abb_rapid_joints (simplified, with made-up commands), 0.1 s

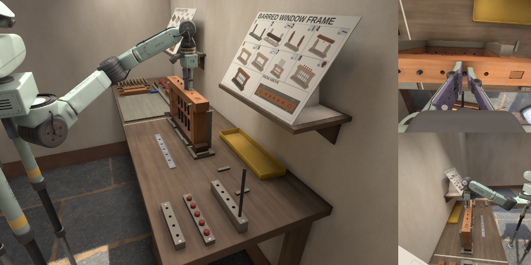R joints -45 109 71 59 -97 -114 -21, 809 141 285, 2 0 -100, 3 -100 0, 9. Torso joints 606. Base. Camera 444 -871 622, 33 81 -48, 93 -38 0
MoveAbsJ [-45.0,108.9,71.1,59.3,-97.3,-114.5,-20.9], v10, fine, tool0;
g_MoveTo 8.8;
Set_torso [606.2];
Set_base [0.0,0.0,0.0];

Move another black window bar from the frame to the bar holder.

MoveAbsJ [-45.2,109.1,70.8,59.6,-97.2,-114.3,-21.0], v20, fine, tool0;
g_MoveTo 0.3;
